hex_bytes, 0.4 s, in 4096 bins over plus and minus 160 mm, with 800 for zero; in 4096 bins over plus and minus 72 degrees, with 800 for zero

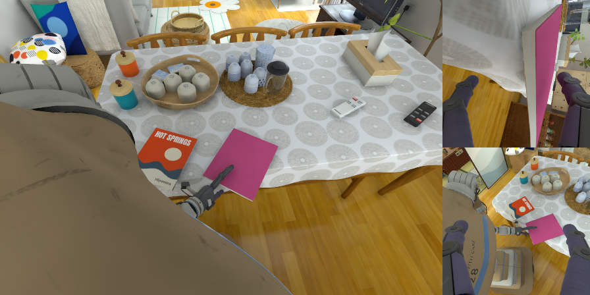R 185 21 122, -65 59 48, 70 23 67, 126, tips 0 -74 146, 0 74 147. L 12 653 301, 58 41 70, 27 -91 32, 111, tips 0 66 149, 0 -62 150. Head 47 55. Camera 1348, 0 82 57, 100 0 0

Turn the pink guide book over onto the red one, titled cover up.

7FD8027FC8008008000008008008008008008007FB8067FE80080080047F8007887FB8008737FE800800
